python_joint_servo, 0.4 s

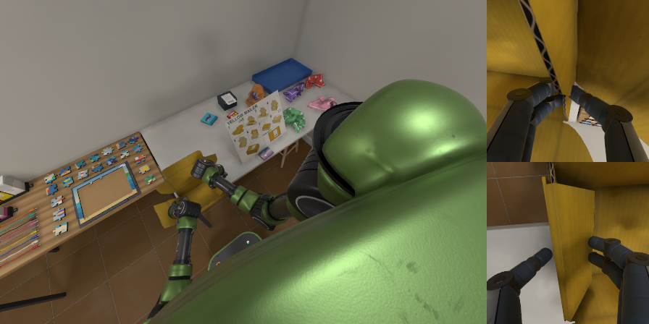R joints -18 5 85 -35 -100 -77, 476 -148 42, -1 7 -100, -3 100 7, 46, tips 0 -29 146, 12 34 146, -12 34 147. L joints -33 -7 92 -47 -77 -40, 496 71 48, 58 -17 -79, 12 99 -12, 0, tips 0 8 143, 12 -7 146, -12 -5 146. Torso joints 716. Base. Camera 85 -40 925, 41 -30 -86, -59 -80 0
right.servo_j([-0.316, 0.095, 1.475, -0.611, -1.740, -1.341])
right.gripper.move(0.046)
right.move_thumb(0.000, -0.029, 0.146)
right.move_index(0.012, 0.034, 0.146)
right.move_middle(-0.012, 0.034, 0.147)
left.servo_j([-0.582, -0.118, 1.602, -0.815, -1.350, -0.700])
left.gripper.move(0.000)
left.move_thumb(0.000, 0.008, 0.143)
left.move_index(0.012, -0.007, 0.146)
left.move_middle(-0.012, -0.005, 0.146)
torso.move(0.716)
base.move(0.000, 0.000, 0.000)

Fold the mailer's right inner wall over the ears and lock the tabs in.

right.servo_j([-0.319, 0.093, 1.458, -0.623, -1.729, -1.327])
right.gripper.move(0.038)
right.move_thumb(0.000, -0.021, 0.146)
right.move_index(0.012, 0.034, 0.147)
right.move_middle(-0.012, 0.033, 0.147)
left.servo_j([-0.576, -0.108, 1.583, -0.806, -1.350, -0.706])
left.move_thumb(0.000, -0.009, 0.136)
left.move_index(0.012, 0.010, 0.137)
left.move_middle(-0.012, 0.015, 0.135)
